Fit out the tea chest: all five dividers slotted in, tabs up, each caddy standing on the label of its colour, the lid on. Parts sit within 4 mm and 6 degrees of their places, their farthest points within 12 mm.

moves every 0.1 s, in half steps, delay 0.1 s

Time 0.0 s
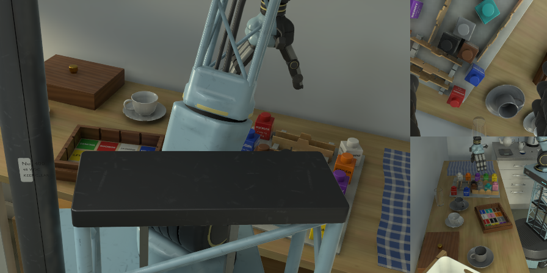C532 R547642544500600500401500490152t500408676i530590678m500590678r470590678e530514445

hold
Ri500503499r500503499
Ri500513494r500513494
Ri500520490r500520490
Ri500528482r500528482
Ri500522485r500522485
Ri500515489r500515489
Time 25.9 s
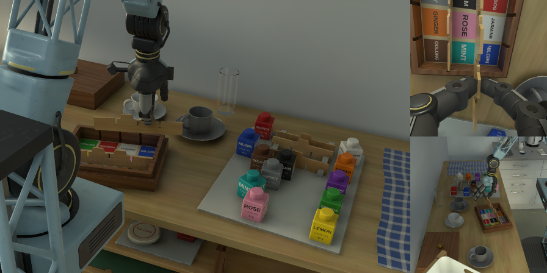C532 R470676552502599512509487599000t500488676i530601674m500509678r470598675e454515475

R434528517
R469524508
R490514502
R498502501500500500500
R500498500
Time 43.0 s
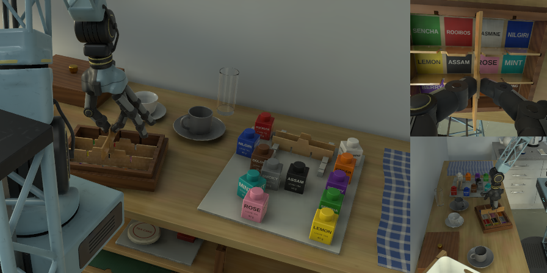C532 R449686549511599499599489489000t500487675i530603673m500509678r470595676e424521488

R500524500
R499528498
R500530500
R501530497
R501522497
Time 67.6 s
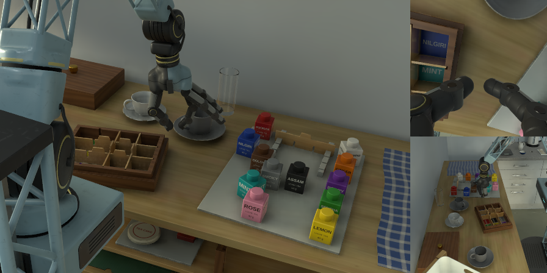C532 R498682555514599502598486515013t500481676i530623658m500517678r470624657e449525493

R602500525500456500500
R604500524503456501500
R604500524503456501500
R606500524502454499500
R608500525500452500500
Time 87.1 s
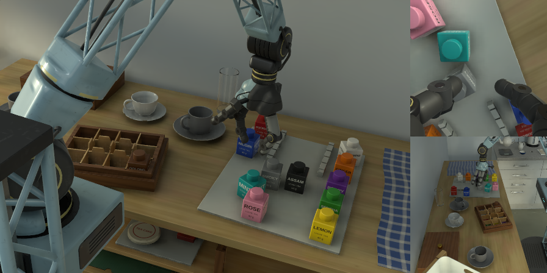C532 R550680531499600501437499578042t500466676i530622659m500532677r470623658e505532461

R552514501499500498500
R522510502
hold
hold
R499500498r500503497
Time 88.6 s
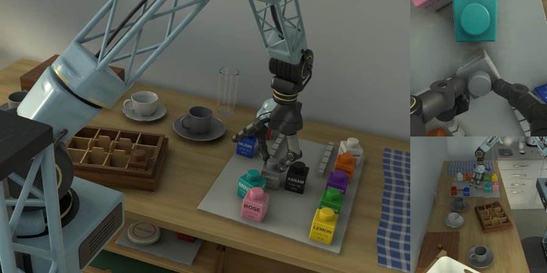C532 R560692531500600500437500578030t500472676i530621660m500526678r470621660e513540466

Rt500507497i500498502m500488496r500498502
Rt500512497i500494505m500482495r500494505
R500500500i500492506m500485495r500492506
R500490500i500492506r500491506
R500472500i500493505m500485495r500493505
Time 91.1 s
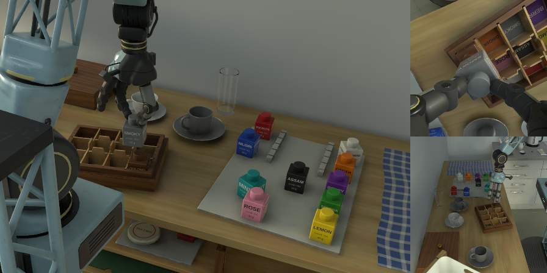C532 R461666534500600501425500566026t500474675i530595676m500523677r470596676e456510457

R401510504
R428514502
R462514502
hold
hold
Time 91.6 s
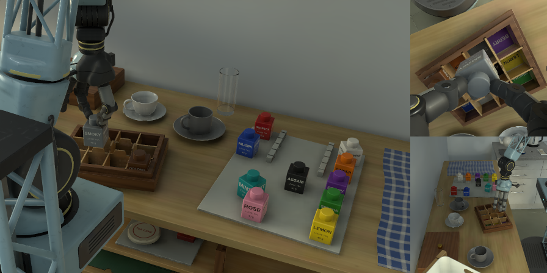C532 R441669534500600501425499566026t500474675i530595676m500523677r470596676e453510461

R500498500
hold
R500500500
R499510498497498499500
R497520499
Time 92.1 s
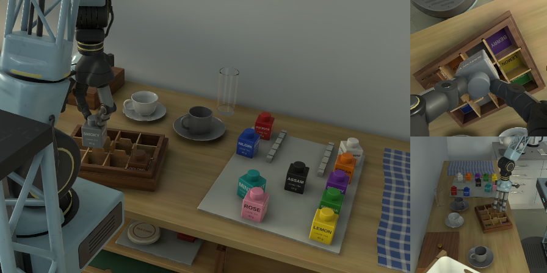C532 R441669534499600500425499566026t500474675i530595676m500523677r470596676e454511462

R496534501
R498542501
R499550498
R500554500
R500556500
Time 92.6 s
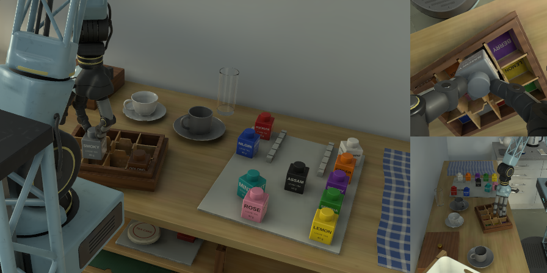C532 R441681534500600499424500566026t500474675i530595676m500523677r470596676e457515473

R500556500
R499548498
R499536498
R500518500
hold
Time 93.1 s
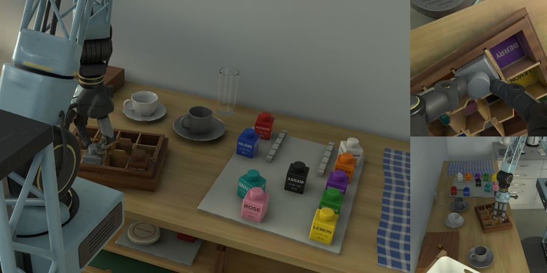C532 R441691534500600499424500566026t500474675i530595676m500523677r470596676e459520483

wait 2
R500502500t500505498m500493498
Rt500501500m500499500
Rt500499500m500501500
Rt500499500
Rt500499500m500501500
R502498499t500498500m500501500
R502482499t500497500m500503500
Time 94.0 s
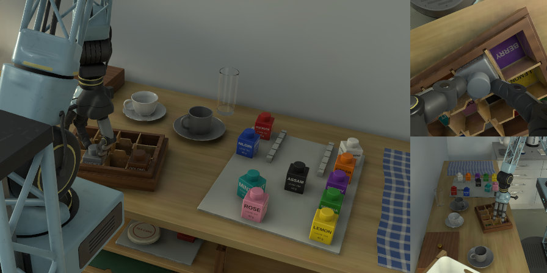C532 R441691534500600499424500566030t500472675i530595676m500526677r470596676e458520483

R508464499m500502500
R537448501t500495500i500505497m500504500r500505497e501476446
R572446504i500517491m500504500r500516491e509476441
R604456507i500520488r500517490
R622472506500502500500t500498500i500516490r500516490
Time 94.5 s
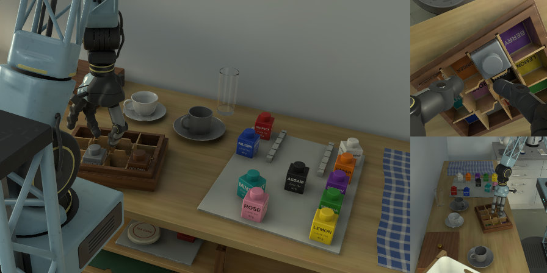C532 R453680535500600500424500565040t500467676i530608669m500531677r470609669e461515471

R631486507500506500500i500514489r500514489
R631494507499510498500i500511492r500511491
R631498507499514498500
R631500507499514498500i500504497r500504497
R631500505500514500500r500502498
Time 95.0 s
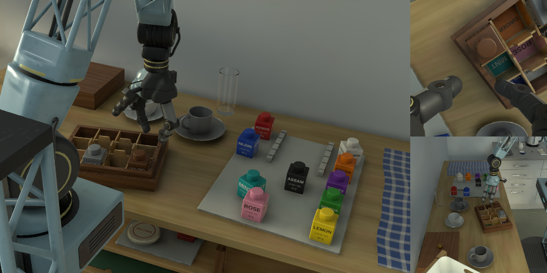C532 R487678537499600499430500572042t500466676i530624658m500531677r470624658e474518467

R631502505500514500500i500501499
R630502508501514497500
R630500508501514497500r500504496
R631500507501514497500r500505496
R631500507499516498500
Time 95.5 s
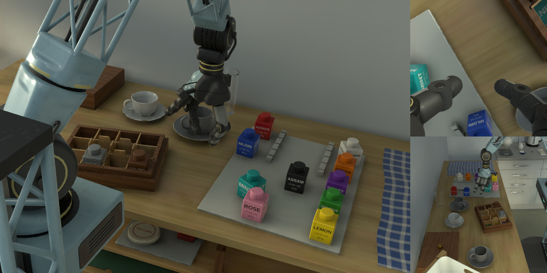C532 R520678539499600500440499580042t500466676i530623659m500531677r470621660e489524467

R631502507499516498500r500504496
R630500508501514497500r500501499
R629500506502514499500
R631500505502514499500
R631502507501514497500
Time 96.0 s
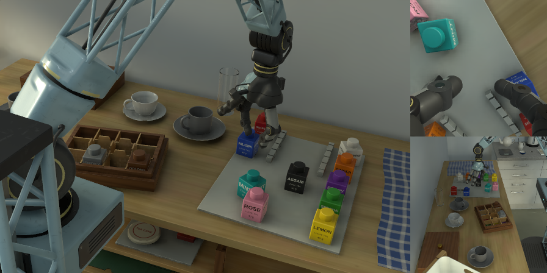C532 R553678540499600500451499587042t500466676i530623659m500531677r470625657e504534468

R630502508501514497500
R630500508501514497500
R631500507501512497500e564560505
R631502507
R630504508499504498500
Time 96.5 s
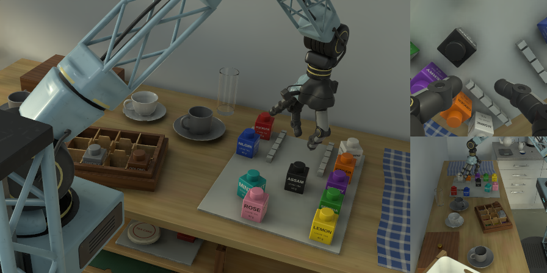C532 R587679542499600500460499592042t500466676i530623659m500531677r470625657e520548470

R623506508
R611510509
R583514504
R555514503
R524508501
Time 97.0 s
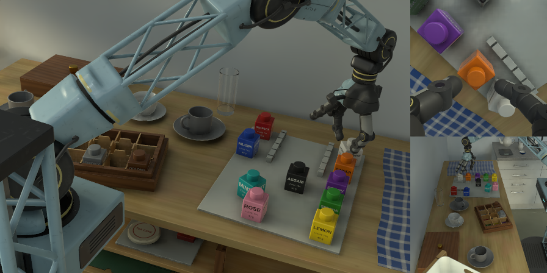C532 R611681543499600500461500592042t500466676i530623659m500531677r470624657e532566474

hold
R500500500
hold
hold
R498512501502500499500
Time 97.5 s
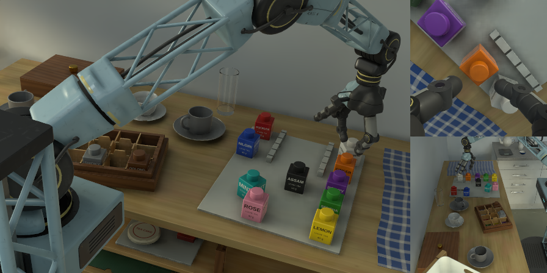C532 R613682543500600500461500592042t500466676i530623659m500531677r470624657e532567474

R497526499
R497538499
R497542499500502500500t500501500i500502498
R497536499t500505500m500496500
R498528501t500508500m500493500
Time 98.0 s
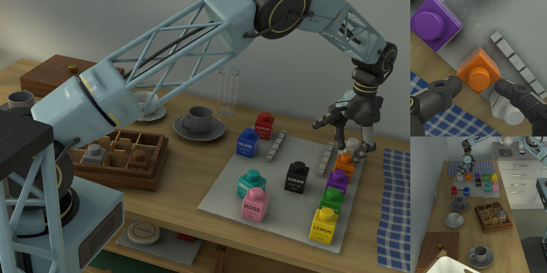C532 R612690543500600501462499592040t500467676i530622659m500531677r470624657e534570474

R500514500502500499500m500494501
Rt500503499i500502498m500496499r500499501
Rt500507498i500499501m500490497r500495504
Rt500510497i500495504m500483494r500493506
Rt500511497i500492506r500493506
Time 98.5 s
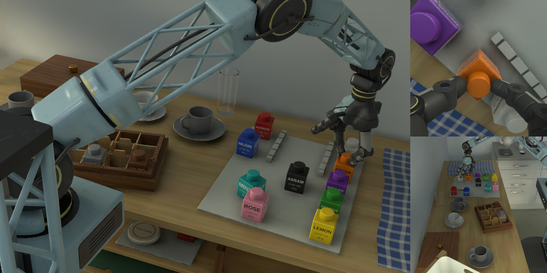C532 R612692543500600501462499592026t500474675i530620661m500524677r470620661e534570474

R500496500i500491507r500492506
R500480500i500492506r500492506
R498458501t500510497i500492505r500492506
R487424499i500495503r500492505
R469402497i500496503r500493505
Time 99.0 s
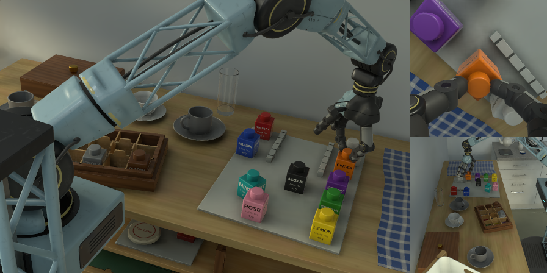C532 R611685543500600502462499592026t500474675i530607670m500523677r470609669e532566473

R436400495i500494503
R403420492i500495503r500496502
R379446493498498501500i500501499r500501499
R368466491499494503500
R363484490499492503500r500498501
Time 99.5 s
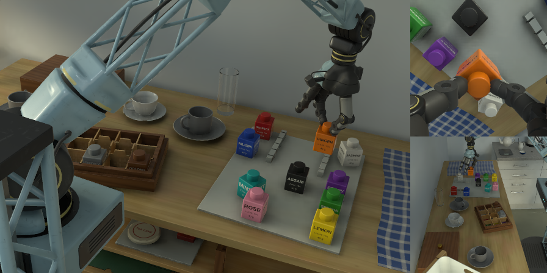C532 R587667542501600502460499592026t500475675i530601674m500523677r470606671e515543467

R362494491499492503500
R362498491499490503500
R362498491499490503500
R363498490499490503500
R362500491499490503500r500498501e438458483
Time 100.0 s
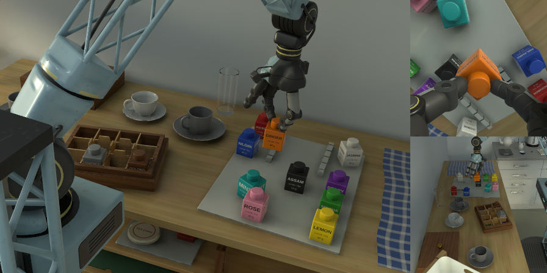C532 R552666539500600501453499588026t500475675i530603673m500523677r470602674e497527463

R364500492498490501500e438460483
R365498490498490501500
R363498490499490503500
R363500490499490503500
R363500490501488502500
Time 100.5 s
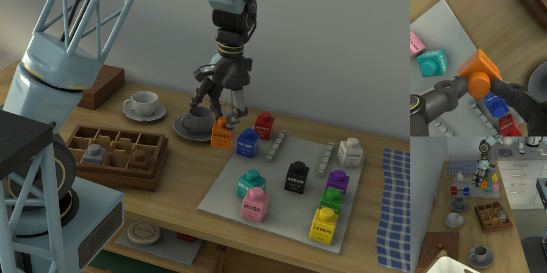C532 R518666537500600501445500583026t500475675i530603673m500523677r470601674e480518460

R363498490501490502500
R363498490499490503500
R364498492499490503500
R364500492
R366500492499496503500
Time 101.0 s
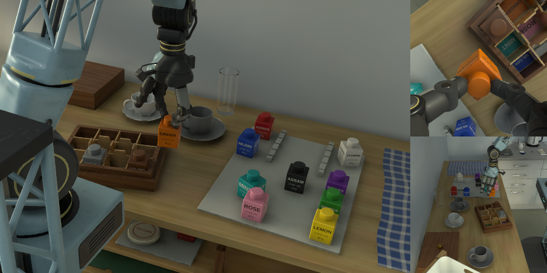C532 R483666534500600501438499579026t500475675i530603673m500523677r470600674e464512457

R370504492
R384508493
R412512493
R442512494
R474510499
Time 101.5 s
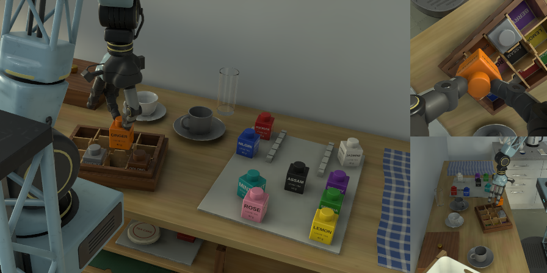C532 R457668532500600500437500578026t500475675i530603673m500523677r470600674e455510458

R492504501500500500500
hold
hold
R500500500501500502500
hold
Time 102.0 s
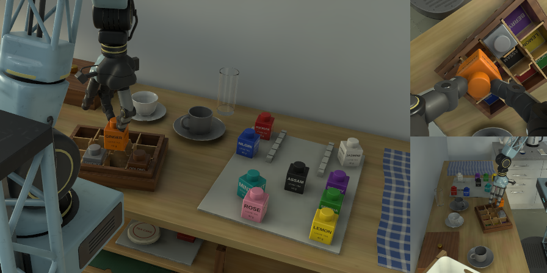C532 R456669533500600501437499578026t500475675i530603673m500523677r470600674e455510459

hold
R500508500
R501520502
R501534502
R500542500
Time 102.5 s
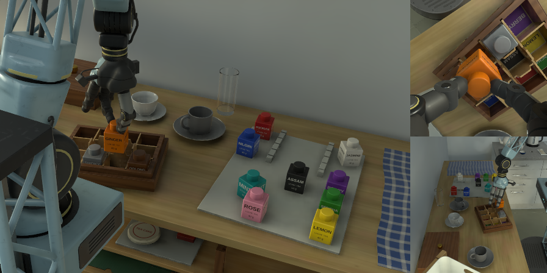C532 R456673533499600501438499578026t500475675i530603673m500523677r470600674e457512462

R499550498
R500554500
R498558501
R500556500
R499548498
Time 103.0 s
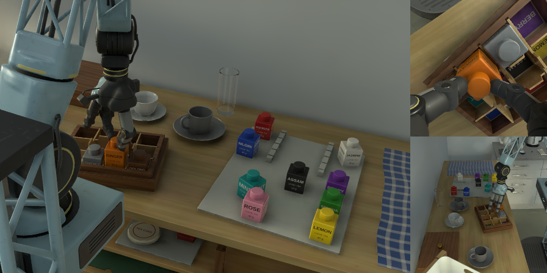C532 R456687533499600500438499578026t500475675i530603673m500523677r470600674e462517475

R500536500
R500520500
hold
hold
hold
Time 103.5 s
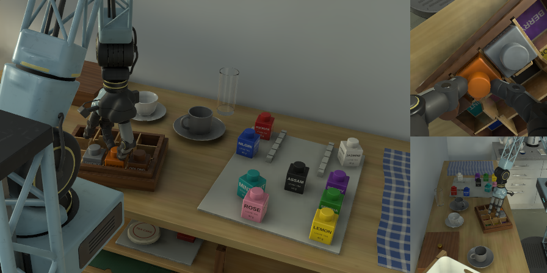C532 R456692533499600501437499578026t500475675i530603673m500523677r470600674e463520480

R500502500t500505498i500503499m500493498
Rt500499500i500501500m500499500
Rm500501500
Rt500499500
Rt500499500m500501500
R502498499t500498500i500502499m500501500r500502499
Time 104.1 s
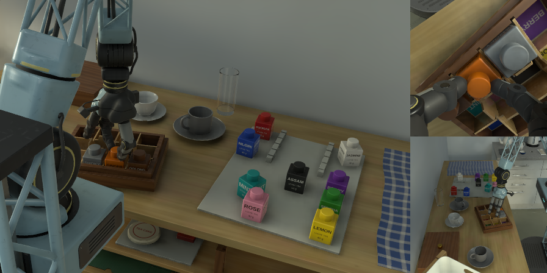C532 R456692533499600501437499578029t500473675i530603674m500525677r470600674e463520480

R502482499t500497500i500503498m500502500r500503498
R508464499m500502500
R537448496t500495500i500506496m500504500r500506497
R573444494t500496501i500512491m500504501r500513492e505476440
R606456491500504500500t500496501i500515489r500514491e517484449
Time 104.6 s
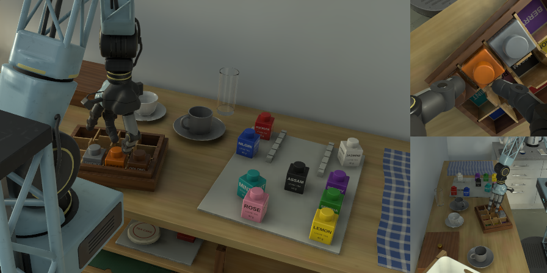C532 R463682532499600501437499578037t500469675i530609669m500529677r470609670e463515470

R623472491500510500500i500513490m500502501r500508494
R631488490498520501500i500509492m500502500r500505496
R633494489498530501500r500505496
R631498490499536498500t500499500i500503497
R631498490499536498500i500505496r500505496
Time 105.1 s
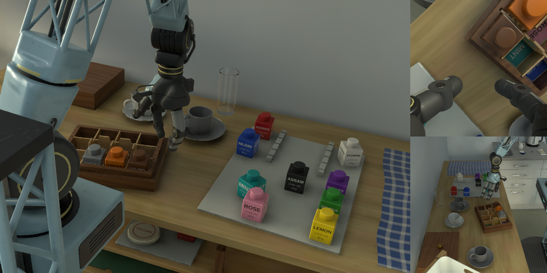C532 R495678530499600501454499589042t500467676i530619662m500532678r470618663e473516464

R631500490499536498500i500505496r500505496
R633500489499538498500i500505496r500505495
R631500490501538497500
R631500490501536497500i500501499r500504496
R633502489499536498500r500503497
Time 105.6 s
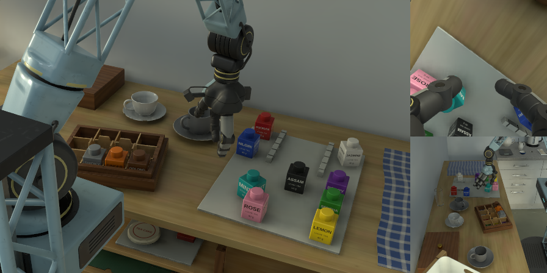C532 R529678527499600501485499599043t500466676i530625657m500532678r470620661e486522464

R633500489499538498500r500503497
R632500492499538498500
R629500491499536498500r500503497
R631502490499534498500r500503497
R633502489501534497500r500506494
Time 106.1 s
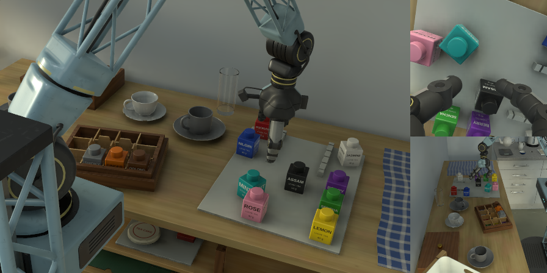C532 R563678524499600500517500599043t500466676i530625657m500532678r470618663e501531467

R631502490501524497500
R631502490499516498500e566552498
R625506490e568556498
R614508490
R583512494
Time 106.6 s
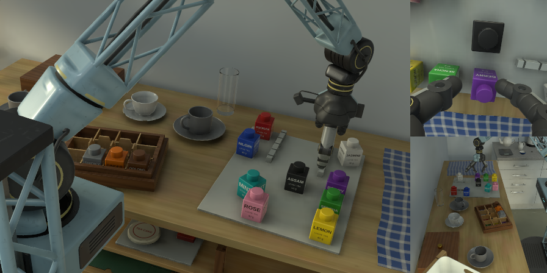C532 R595680522499600500530500595043t500466676i530625657m500532678r470619662e517545467

R552514497
R523510500
R507504502501500497500
hold
hold
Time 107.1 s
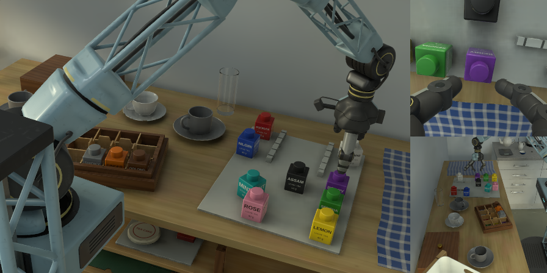C532 R602682522500600500530500595043t500466676i530625657m500532678r470619662e522549468

hold
R500512500
R498526501500498500500
R498540501
R498544501t500502500m500498500
